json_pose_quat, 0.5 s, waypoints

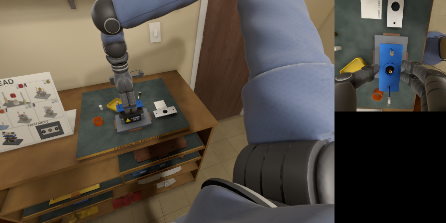R 640 -198 134, -1 0 -100, -96 27 0, 47, tips 0 -36 177, 15 34 178, -15 34 178. Base. Camera 123 -53 587, 58 -41 -70, -57 -82 0
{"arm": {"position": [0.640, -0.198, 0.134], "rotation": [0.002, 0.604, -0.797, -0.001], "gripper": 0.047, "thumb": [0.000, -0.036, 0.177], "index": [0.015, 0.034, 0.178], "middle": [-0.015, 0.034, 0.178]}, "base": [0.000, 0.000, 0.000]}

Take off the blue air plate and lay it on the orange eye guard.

{"arm": {"position": [0.639, -0.198, 0.156], "rotation": [0.001, 0.606, -0.795, -0.001], "gripper": 0.030, "thumb": [0.000, -0.023, 0.174], "index": [0.015, 0.025, 0.176], "middle": [-0.015, 0.024, 0.176]}}
